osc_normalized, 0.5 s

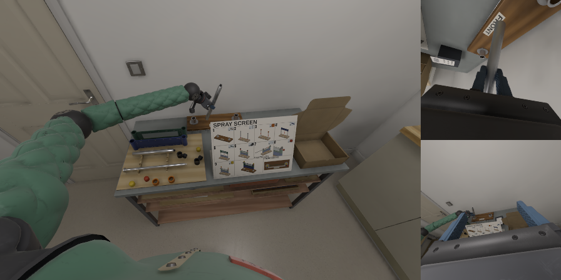R 538 -536 1616, 86 41 -31, 39 -91 -12, 110. L 932 114 1018, 51 -43 -75, 74 66 14, 22. Base. Head 8 48. Camera 141 8 1600, 66 10 -75, 14 -99 0

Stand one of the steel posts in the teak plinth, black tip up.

[0.000, 0.000, 0.000, 0.000, 0.000, 0.000, -1.00, 0.526, -0.470, -0.073, -0.420, -0.149, 0.037, 0.99, 0.000, 0.000, 0.000, 0.000, 0.000]
